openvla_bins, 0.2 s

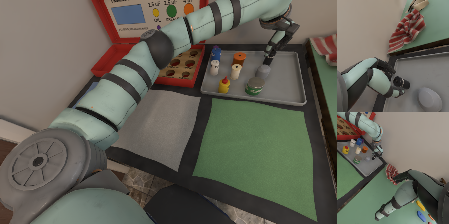R 370 -22 60, 20 53 83, 33 -83 45, 81, tips 13 -10 103, 18 89 104, 3 90 105. L 356 -209 437, 20 53 82, -86 49 -11, 42, tips 13 -12 104, 18 -66 105, 4 -67 105. Base. Head 38 42. Camera 385, -20 -53 -83

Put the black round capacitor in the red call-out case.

128 128 128 128 128 128 255 128 128 128 128 128 128 128 128 128 130 132 134 128 128 128 133 128 128 128 128 128 128 128 128 128 128 128 128 128 128
